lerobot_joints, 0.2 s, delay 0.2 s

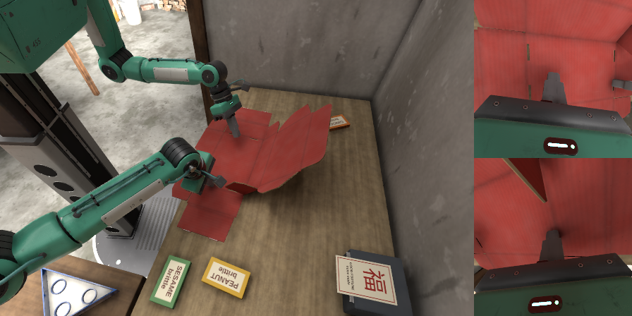R joints 4 26 -45 106 24 -70 65, 403 -90 15, 18 28 -94, -29 -90 -32, 0. L joints -7 4 -14 105 20 -71 -9, 472 93 50, 34 -39 -85, -42 -88 24, 0. Torso joints 841. Base. Camera 534 -484 633, -7 62 -78, 100 7 -3
{"right_j1.pos": 3.6, "right_j2.pos": 26.1, "right_j3.pos": -45.3, "right_j4.pos": 105.7, "right_j5.pos": 23.8, "right_j6.pos": -70.2, "right_j7.pos": 65.4, "right_grip.pos": 0, "left_j1.pos": -6.8, "left_j2.pos": 3.5, "left_j3.pos": -14.2, "left_j4.pos": 104.6, "left_j5.pos": 19.9, "left_j6.pos": -71.2, "left_j7.pos": -9.1, "left_grip.pos": 0, "t1.pos": 840.6, "forward.pos": 0.0, "left.pos": 0.0, "turn_left.pos": 0.0}

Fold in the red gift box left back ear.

{"right_j1.pos": 3.5, "right_j2.pos": 25.7, "right_j3.pos": -45.7, "right_j4.pos": 104.2, "right_j5.pos": 24.3, "right_j6.pos": -69.6, "right_j7.pos": 65.0, "right_grip.pos": 0, "left_j1.pos": -3.1, "left_j2.pos": 6.4, "left_j3.pos": -10.6, "left_j4.pos": 100.5, "left_j5.pos": 28.2, "left_j6.pos": -72.5, "left_j7.pos": -11.6, "left_grip.pos": 0, "t1.pos": 839.7, "forward.pos": 0.1, "left.pos": 0.0, "turn_left.pos": 0.0}
